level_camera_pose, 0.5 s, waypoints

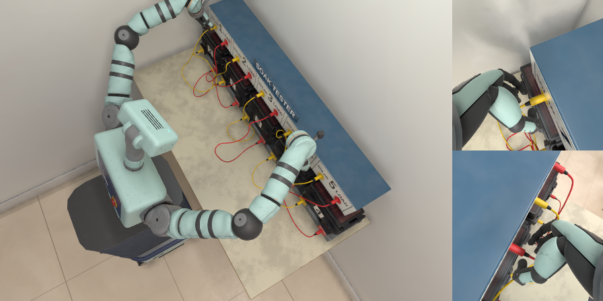R 295 1014 394, 4 78 62, 32 58 -75, 18, tips 13 18 90, 14 61 91, 6 36 57. L -48 1012 1005, 62 76 -18, 50 -56 -66, 17, tips 12 -19 90, 14 -61 91, 6 -36 57. Base. Camera 1265, 2 93 38, 100 -2 0
R574754349504578562532558425018t500500500i500500500m500500500 L488753501562576482550444434017t500500500i500500500m500500500 B500500500

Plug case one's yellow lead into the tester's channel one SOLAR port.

R552739339504578562532558425023t501497501i499504500m499500504 L471739485562576482550444434023t500504501i500497500m500500505
